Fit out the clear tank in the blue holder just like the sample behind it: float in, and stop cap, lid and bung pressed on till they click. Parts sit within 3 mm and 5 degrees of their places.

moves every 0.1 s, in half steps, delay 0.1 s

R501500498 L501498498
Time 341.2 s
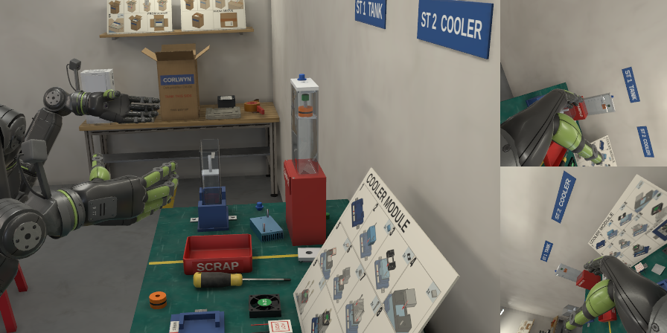C517 R453563465507487599598517495096t515488623i521606624m504606625r487607622l472604602e382616381 L425565608574483435434465434096t515512623i521394624m504394625r487393622l472396602e340625588

R501498498
R498496499504498501500
R497492503507496504500
R494486505510492507500e505494497
R492480506516490509500e504488493
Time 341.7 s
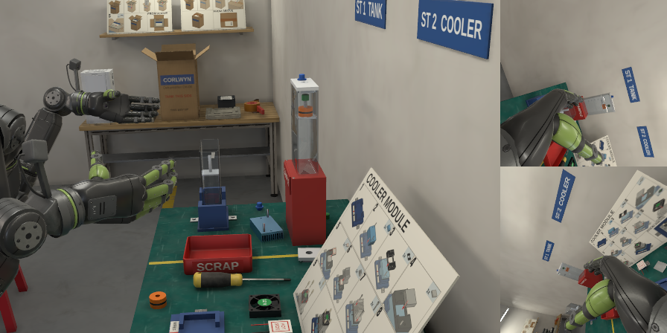C517 R452561466505483598598520498096t515488623i521606624m504606625r487607622l472604602e383616381 L425565608574483435434465434096t515512623i521394624m504394625r487393622l472396602e340625588

R489476507520488510500e506490494
R487470507523484514500e508490494
R486466506528482519500e509488492
R486460504533480523500e509486492
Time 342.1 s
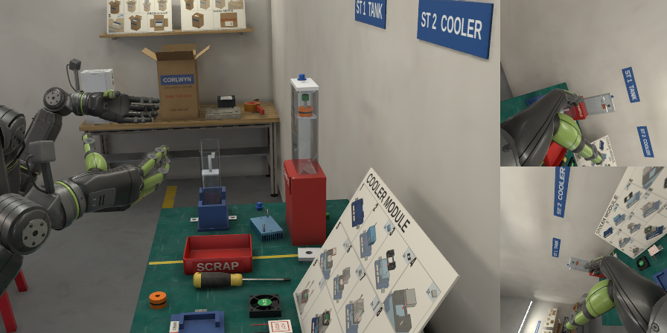C517 R449555467497467595595528513096t515488623i521606624m504606625r487607622l472604602e384614380 L425565608574483435434465434096t515512623i521394624m504394625r487393622l472396602e340625588

R487456502534478525500e511484493
R490452497537476528500e511482491
R494452494542476534500e511480491
R500448487542476538500e511480491
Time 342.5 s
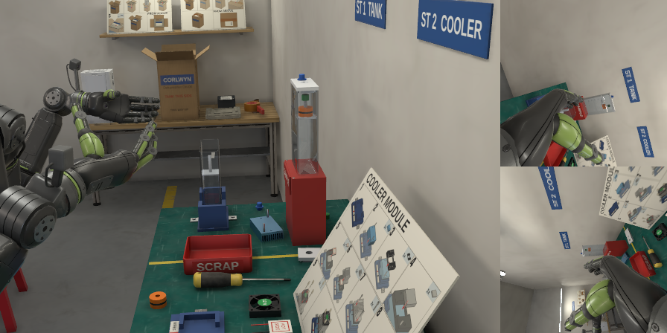C517 R446544467491441580584540538096t515488623i521606624m504606625r487607622l472604602e387610378 L425565608574483435434465434096t515512623i521394624m504394625r487393622l472396602e340625588

R505448483543474543500e511478491
R513450479546474546500e511478491
R523454474547476550500e512476489
R533460468548476555500e512474489
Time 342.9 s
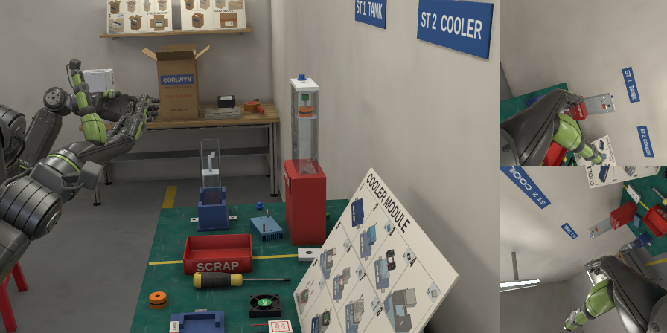C517 R449532462503416554558545568096t515488623i521606624m504606625r487607622l472604602e389605376 L425565608574483435434465434096t515512623i521394624m504394625r487393622l472396602e340625588

R540466466549478557500e510474488
R549474465550478562500e509472490
R555486465549480566500
R561498465548482567500
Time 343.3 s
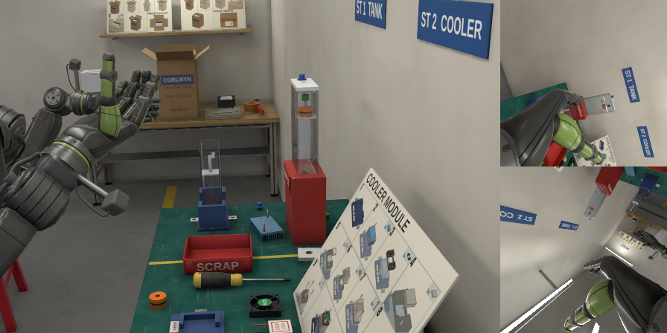C517 R460525454537410523526533591096t515488623i521606624m504606625r487607622l472604602e392599373 L425565608574483435434465434096t515512623i521394624m504394625r487393622l472396602e340625588

R563510465550484568500
R563522467547486569500e505474491
R562534469544488573500e505472491
R557544472544490573500e502472488
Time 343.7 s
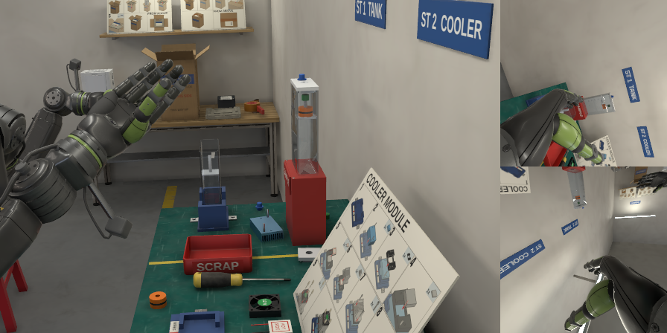C517 R475529446577437499504504600096t515488623i521606624m504606625r487607622l472604602e393592371 L425565608574483435434465434096t515512623i521394624m504394625r487393622l472396602e340625588

R548554475544492573500e501470490
R540560479540494571500
R531564482539498569500
R520566483537500568500
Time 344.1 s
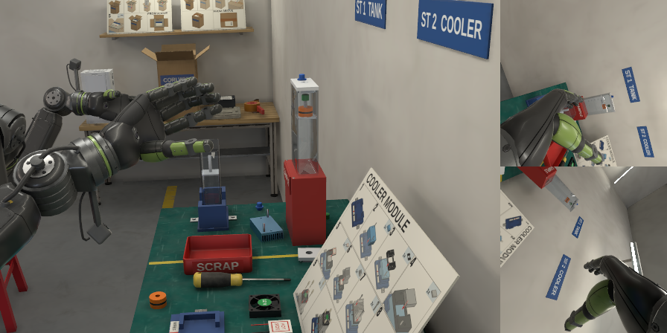C517 R486544440599488491506472596096t515488623i521606624m504606625r487607622l472604602e393586369 L425565608574483435434465434096t515512623i521394624m504394625r487393622l472396602e340625588

R511566487534500565500
R501564490531502562500
R492560493529502561500
R485554495526502556500e496474492
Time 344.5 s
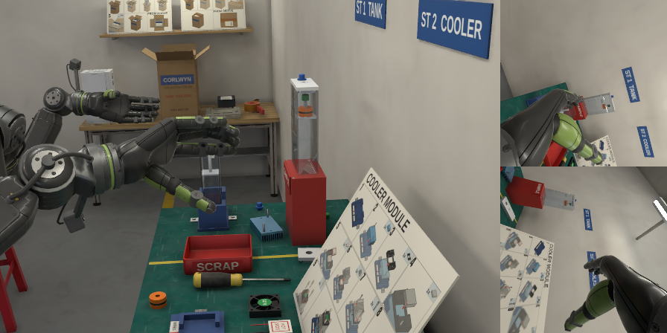C517 R487561438592539493525455586096t515488623i521606624m504606625r487607622l472604602e393581367 L425565608574483435434465434096t515512623i521394624m504394625r487393622l472396602e340625588

R480550496524504551500e497476495
R478544497520504548500e497480495
R475538499517504545500e497482495
R475532499515504540500e497486495
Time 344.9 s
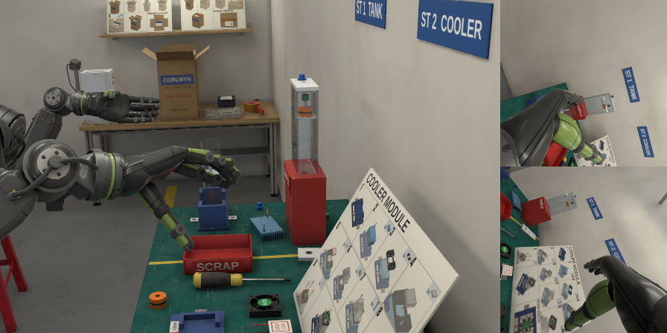C517 R482573438570571501545454577096t515488623i521606624m504606625r487607622l472604602e392576365 L425565608574483435434465434096t515512623i521394624m504394625r487393622l472396602e340625588

R477526499515504534500e497490497
R479520500512502529500e497490497
R481514500509502524500
R484510499507502517500
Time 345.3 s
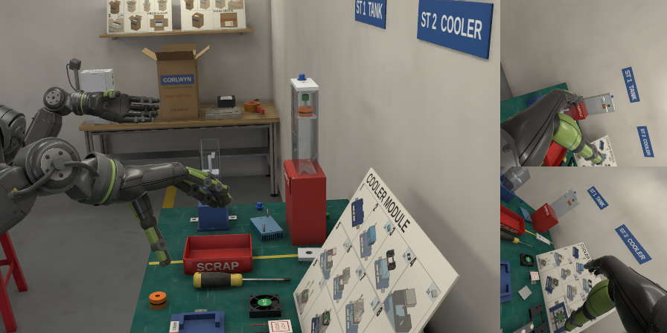C517 R476579438550586508558460571096t515488623i521606624m504606625r487607622l472604602e391573365 L425565608574483435434465434096t515512623i521394624m504394625r487393622l472396602e340625588

R490506499503502511500
R494504498502500507500
hold
R500500500500500500500
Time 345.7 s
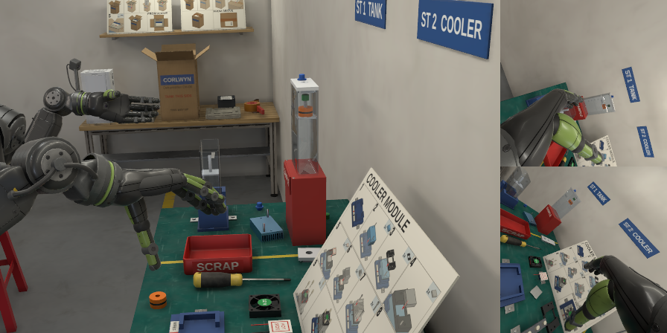C517 R474580438544589510561462569096t515488623i521606624m504606625r487607622l472604602e391573364 L425565608574483435434465434096t515512623i521394624m504394625r487393622l472396602e340625588

hold
R500498500
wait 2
R501498498
hold
R501498498
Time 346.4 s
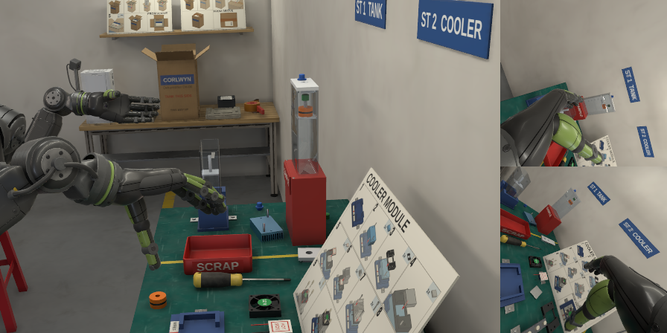C517 R474580438544589510561462569096t515488623i521606624m504606625r487607622l472604602e391573364 L425565608574483435434465434096t515512623i521394624m504394625r487393622l472396602e340625588

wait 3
Ri499500500m500491500r500498500
Ri497500500m500470494r500475500l501490505
Ri495500500m501447474r501445484l504460505
Ri495500500m502450453r502441459l507438483
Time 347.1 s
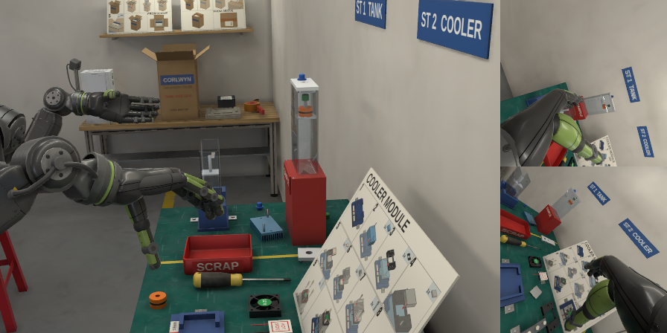C517 R474580438544589510561462569092t515488623i519606624m504585622r487590622l472598606e391573364 L425565608574483435434465434096t515512623i521394624m504394625r487393622l472396602e340625588

Rm502471457r502462446l506449456
Rr502488463l503476456
Rl500498474
Rr500501497l500500494
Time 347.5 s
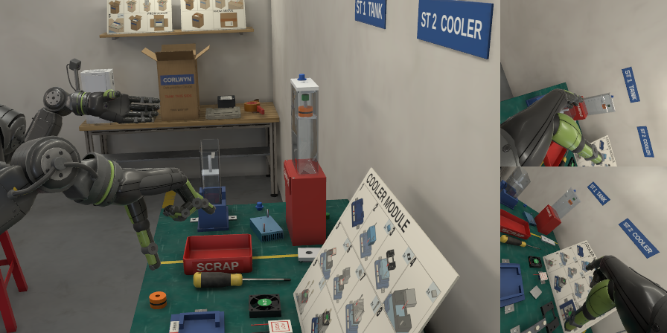C517 R474580438544589510561462569072t515488623i515605624m506544575r490540569l479538565e391573364 L425565608574483435434465434096t515512623i521394624m504394625r487393622l472396602e340625588

Rr500500498l501500498
Rl501500498
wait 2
Lm500502500
Li498500500m500519499r500511501l500502501
Li496500500m500544485r500542494l502524507
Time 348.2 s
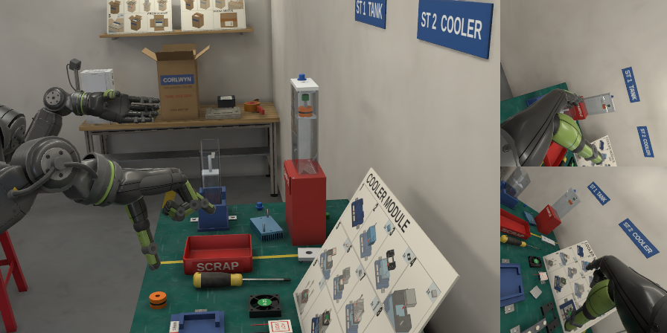C517 R474580438544589510561462569072t515488623i515605624m506544575r490540566l479539560e391573364 L425565608574483435434465434096t515512623i521394624m504395625r487393622l472396602e340625588

Li495500500m501555462r502563467l506554496
Lm502541456r503551448l507561468
Li498500500m502517469r502523457l505538455
Ll501511465
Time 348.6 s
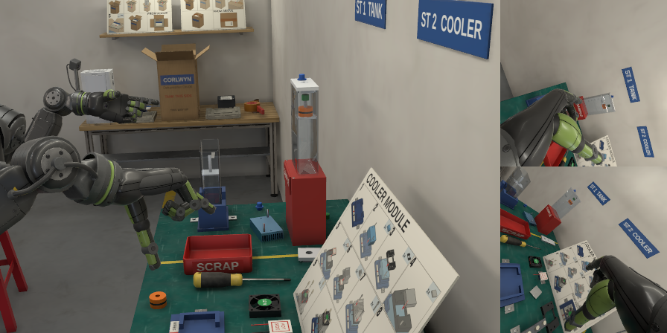C517 R474580438544589510561462569072t515488623i515605624m506544575r490540566l479539560e391573364 L425565608574483435434465434072t515512623i516396624m505455585r490460581l478459586e340625588

Lm500501494l500500486
Lm500500496r500500498l501500497
Lr500500498l501500498
Lr500500498
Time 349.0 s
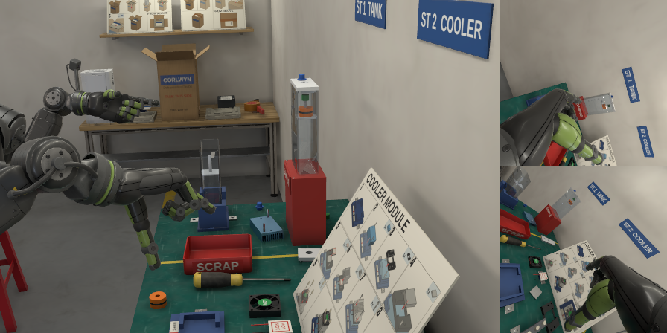C517 R474580438544589510561462569072t515488623i515605624m506544575r490540566l479539560e391573364 L425565608574483435434465434072t515512623i515395624m506456575r490460569l479462563e340625588

Lr500500498l500500498
Lr500500498
R495506509497496501500t500511502i500483502 L504500495504502499500t500489501i500511501r500499498l500499498
R489518530494490500500 L509500486509504497500t500488501
R481530555489484501500t500513501i500486501 L516502476516508495500t500486501i500513501
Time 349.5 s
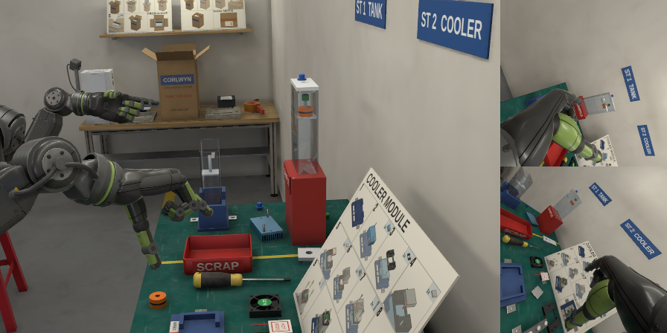C517 R473581440543590510560463571061t515494624i515596626m506544575r490540566l479539560e392573365 L425565607573484434433467434062t515506624i515402625m506456575r490460567l479461560e340625588

R473540573487480502500t500510500i500490500 L525504466523510493500t500488500i500513500
R468544582485476502500t500509500i500490500e544506533 L529504461528512490500t500487500i500513500
R467546584482476503500t500509500i500490500 L530504457531514489500t500488500i500512500
R466544582483476501500t500509500i500496500 L530504457531514489500t500489500i500512500
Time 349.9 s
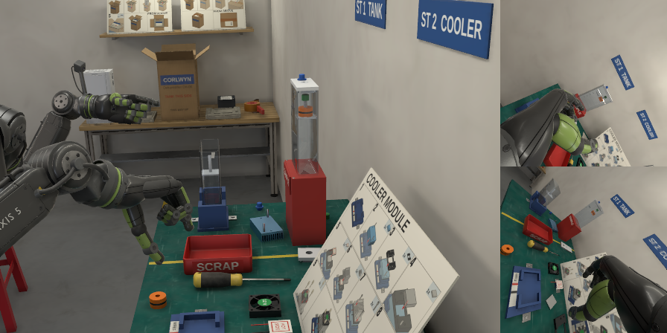C517 R467591457541591506548473583041t515506625i515581626m506544575r490540566l479539560e399575370 L431567600566492425425484435038t515490624i516418625m506456575r490460566l479461559e344627588

R465546583485476502500t500509500i500497500 L529504455531514489500t500490500i500512500
R465546583485476502500t500501499i500493499 L529502455530514491500t500491500i500505500
R465546583486478498500t501514498i502480496m500500497r500500498l500500498 L529502455530514491500t500492500i500505500
R465546583487480496500t500503499i500497499m500499500r499500500l500501500 L529504455531514489500t500497499i500506499m500500499r500500499
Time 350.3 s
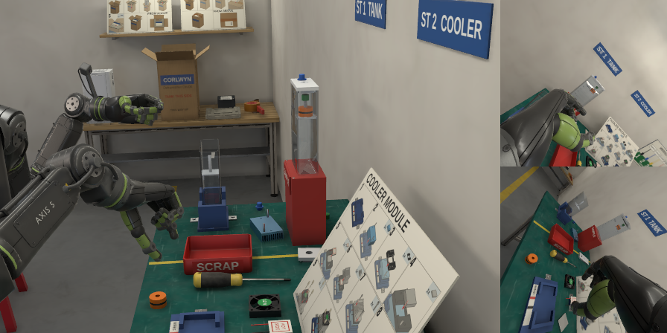C517 R460601475539592502532484593029t515514625i515573625m506544574r490540566l479539560e411578381 L437568589557506418418505443021t515478625i516429625m506456575r490460566l479461559e349628588

R464546583489478496500t500501500i500507501m500500501r500500501 L529504455531514489500t501484495i502521494m500500497r500500497l500500498
R465548579489478496500i499512502r500500501l500500501 L529502455531514489500t500494499i500505499m500500499r500500499l500501500
R468554576487478496500 L530500453531514489500t501485497i501511497m500500498r500500498l500500498
R474564563487482496500e524522558 L528502452528514490500t499508502i498488503m500500502r500500502l500500501
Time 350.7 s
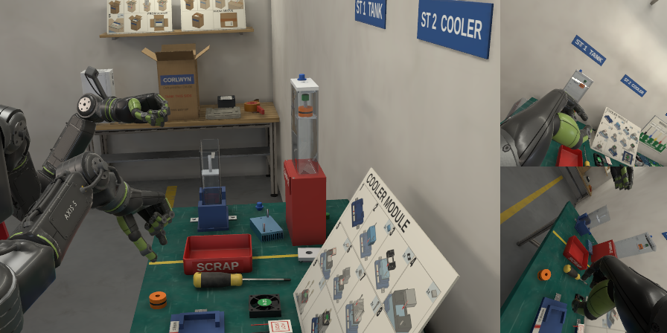C517 R453612494542591499516493599027t515518624i515576625m506544575r490540566l479539560e420583395 L443570579549521415414525456003t516467622i516441623m506456573r490460565l478461559e355628590

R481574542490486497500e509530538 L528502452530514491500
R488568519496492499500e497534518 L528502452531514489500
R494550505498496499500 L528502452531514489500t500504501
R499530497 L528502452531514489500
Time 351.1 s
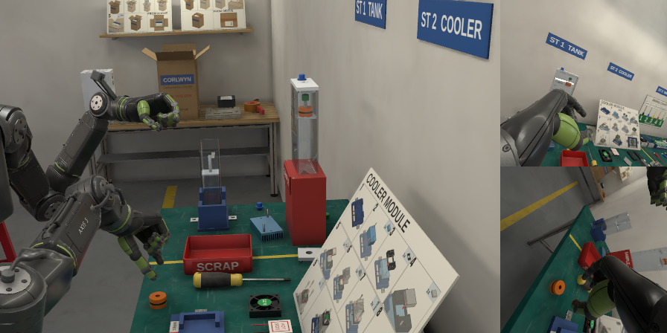C517 R449628502543590497507500600028t515517624i515576625m506544575r490540566l479539560e423589405 L449572569542536417412540474015t515474624i515432625m506456575r490460566l478461559e361625594

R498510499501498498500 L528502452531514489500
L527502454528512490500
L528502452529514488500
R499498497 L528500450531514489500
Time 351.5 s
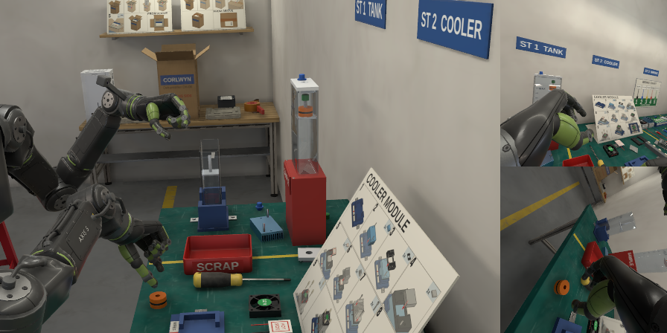C517 R449630502544590497506500600028t515517624i515576625m506544575r490540566l479539560e422591405 L456573559537552423415551494016t515475624i515432625m506456575r490460566l478461559e367620599

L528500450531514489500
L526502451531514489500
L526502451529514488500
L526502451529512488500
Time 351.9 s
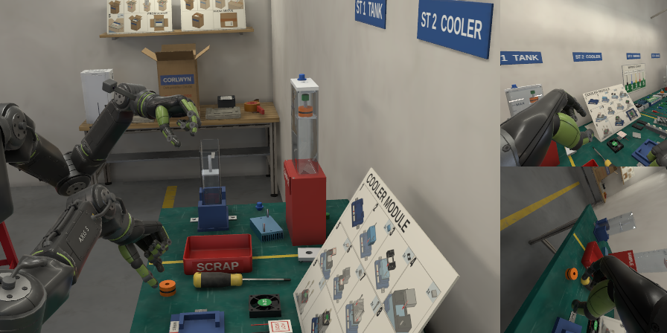C517 R450630502544590497506500600028t515517624i515576625m506544575r490540566l479539560e422591405 L462575549533566433420558517016t515475624i515432625m506456575r490460566l478461559e376612605

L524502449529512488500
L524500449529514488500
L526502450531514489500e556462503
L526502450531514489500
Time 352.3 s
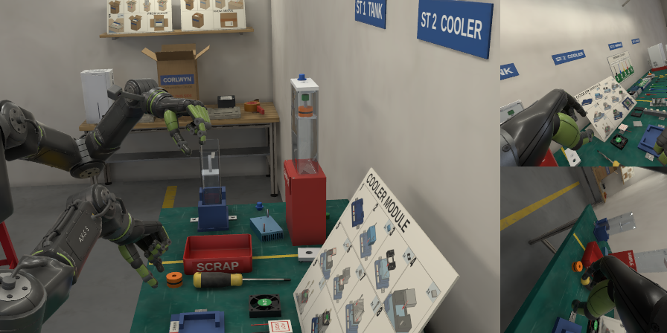C517 R450630502544590497506500600028t515517624i515576625m506544575r490540566l479539560e422591405 L468577539533577446428558538016t515475624i515432625m506456575r490460566l478461559e386602609

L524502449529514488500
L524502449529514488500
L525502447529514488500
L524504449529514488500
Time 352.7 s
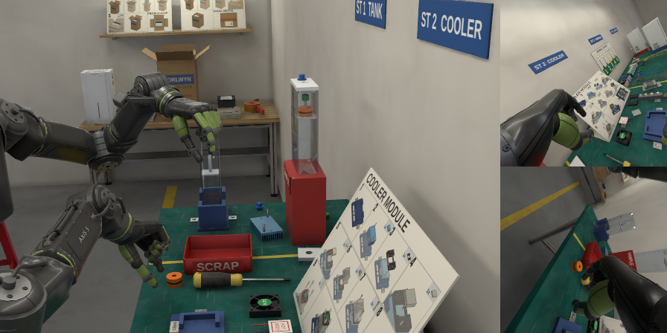C517 R450630502544590497506500600028t515517624i515576625m506544575r490540566l479539560e422591405 L474578528535585462438552559016t515475624i515432625m506456575r490460566l478461559e400597606

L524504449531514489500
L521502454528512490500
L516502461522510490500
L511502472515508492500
